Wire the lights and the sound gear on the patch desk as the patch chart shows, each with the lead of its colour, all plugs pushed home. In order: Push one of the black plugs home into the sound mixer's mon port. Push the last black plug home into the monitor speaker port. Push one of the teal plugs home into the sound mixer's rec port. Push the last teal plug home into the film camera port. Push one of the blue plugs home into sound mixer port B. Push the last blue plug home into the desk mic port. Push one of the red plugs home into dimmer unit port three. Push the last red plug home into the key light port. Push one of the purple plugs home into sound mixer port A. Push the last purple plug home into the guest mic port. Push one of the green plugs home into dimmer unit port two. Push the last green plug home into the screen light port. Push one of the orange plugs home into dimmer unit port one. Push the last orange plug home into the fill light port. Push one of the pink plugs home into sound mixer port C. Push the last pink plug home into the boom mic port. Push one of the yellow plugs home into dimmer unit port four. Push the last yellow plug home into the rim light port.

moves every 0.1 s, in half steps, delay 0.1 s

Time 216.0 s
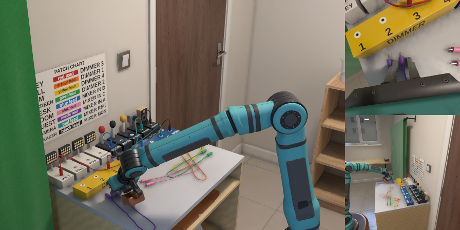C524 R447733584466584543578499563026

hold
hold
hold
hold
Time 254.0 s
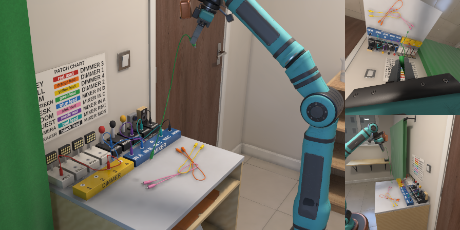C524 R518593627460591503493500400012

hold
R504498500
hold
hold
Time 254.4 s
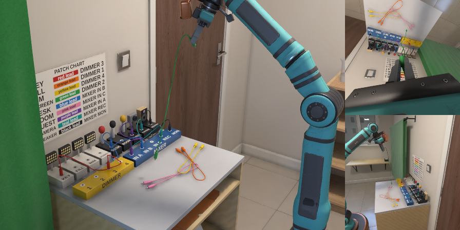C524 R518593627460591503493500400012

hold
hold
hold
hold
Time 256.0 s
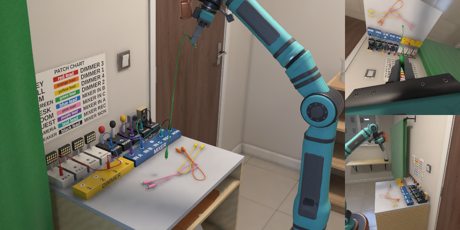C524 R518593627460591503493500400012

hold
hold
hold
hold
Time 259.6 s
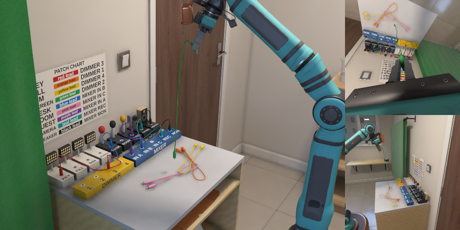C524 R519596608460592503493500400012

R506510413
R505508435
R505502460
hold
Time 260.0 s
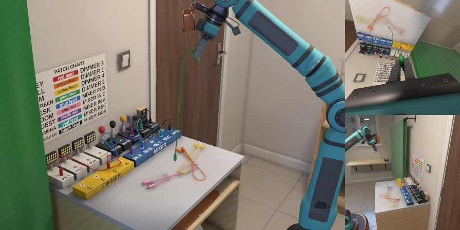C524 R520598596460591503493500400012

hold
hold
hold
hold
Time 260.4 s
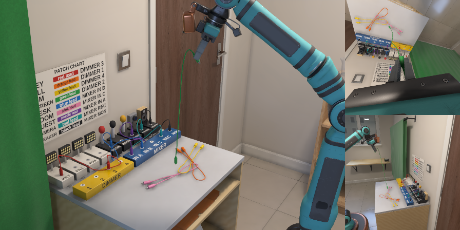C524 R520598593460591503493500400012

hold
hold
R502498498
hold
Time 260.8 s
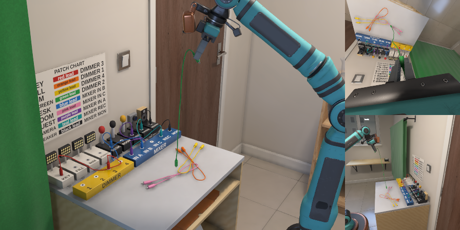C524 R520598593460591503493500400012

hold
hold
hold
hold
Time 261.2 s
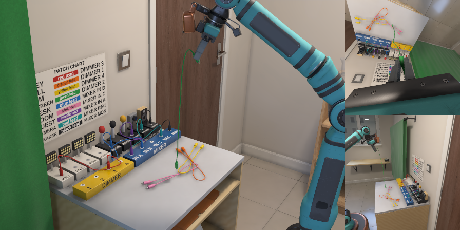C524 R520598593460591503493500400012

hold
hold
hold
hold
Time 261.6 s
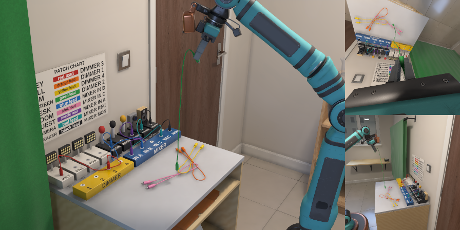C524 R520598593460591503493500400012

hold
hold
hold
hold
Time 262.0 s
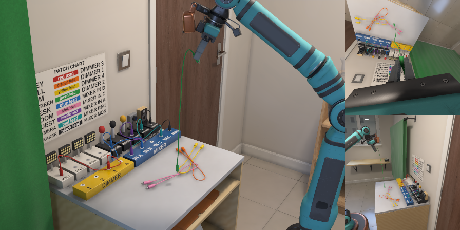C524 R520598593460591503493500400012

hold
hold
hold
hold
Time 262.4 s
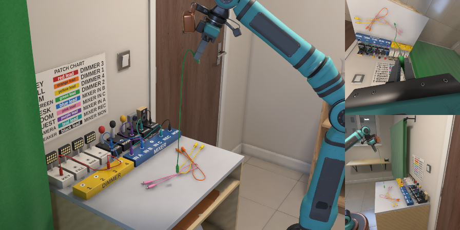C524 R520598593460591503493500400012

hold
hold
hold
hold
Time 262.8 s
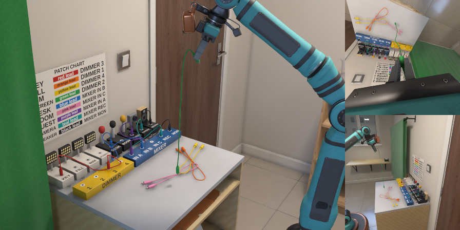C524 R520598593460591503493500400012

hold
hold
hold
hold
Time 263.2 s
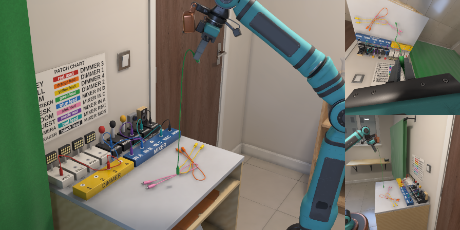C524 R520598593460591503493500400012

hold
hold
hold
hold
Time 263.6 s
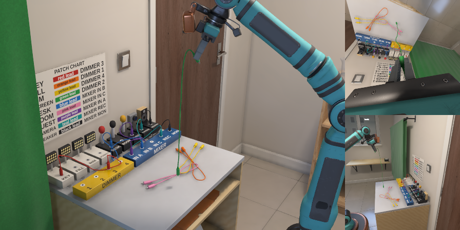C524 R520598593460591503493500400012

hold
hold
hold
hold
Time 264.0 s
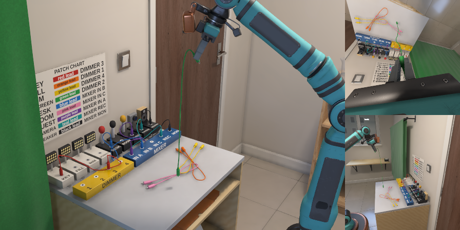C524 R520598593460591503493500400012

hold
hold
hold
hold
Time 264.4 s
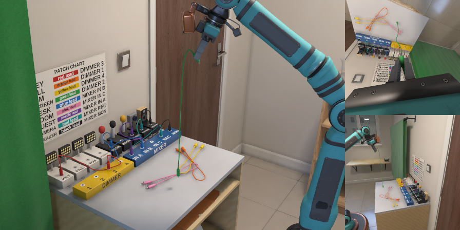C524 R520598593460591503493500400012

hold
hold
hold
hold
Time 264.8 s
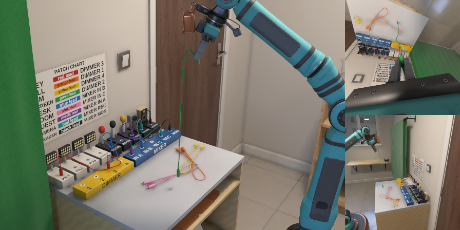C524 R520598593460591503493500400012

hold
hold
hold
hold
hold
